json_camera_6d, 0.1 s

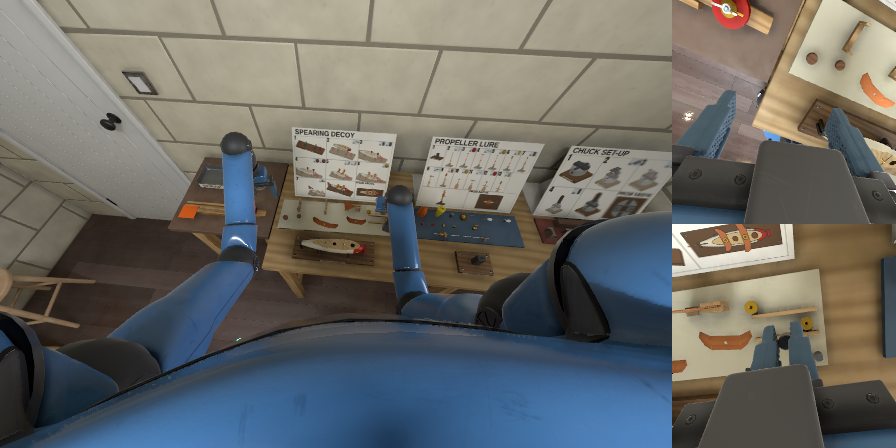R 194 -60 896, 2 9 100, 100 4 -2, 14. L -270 -102 804, 0 49 87, 99 -13 7, 94. Camera 863, 0 -49 -87
{"right": {"position": [0.194, -0.060, 0.896], "rotation": [0.044, -0.995, 0.089, 0.999, 0.042, -0.024], "gripper": 0.014}, "left": {"position": [-0.270, -0.102, 0.804], "rotation": [-0.146, -0.864, 0.482, 0.989, -0.128, 0.071], "gripper": 0.094}}

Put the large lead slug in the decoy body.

{"right": {"position": [0.163, -0.035, 0.871], "rotation": [0.036, -0.994, 0.099, 0.999, 0.034, -0.019], "gripper": 0.000}, "left": {"position": [-0.270, -0.102, 0.804], "rotation": [-0.146, -0.864, 0.481, 0.989, -0.128, 0.071], "gripper": 0.094}}
